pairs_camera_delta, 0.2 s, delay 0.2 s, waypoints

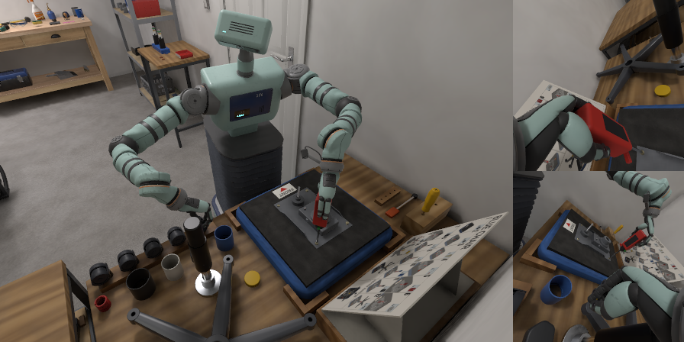R -165 158 837, 4 77 63, 100 -7 3, 0, tips 10 36 103, 18 41 105, 3 42 105. L 189 111 789, 0 78 63, 15 -62 77, 34, tips 3 -16 103, 18 -61 105, 4 -64 106. Base. Camera 839, -3 -77 -64

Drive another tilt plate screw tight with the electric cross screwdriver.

R: position x=+1 y=+1 z=+0 rotation rx=+0.3 ry=+0.3 rz=+0.2 grip=+1 thumb thumb_x=-1 thumb_y=+1 thumb_z=+0 index index_x=+0 index_y=-2 index_z=+0 middle middle_x=+0 middle_y=+0 middle_z=-1 | L: position x=+0 y=+5 z=+4 rotation rx=+0.1 ry=-0.4 rz=-0.5 grip=-15 thumb thumb_x=+13 thumb_y=-46 thumb_z=-21 index index_x=-2 index_y=+30 index_z=-12 middle middle_x=-1 middle_y=+20 middle_z=-6 | base forward=+0 left=+0 turn_left=+0.0
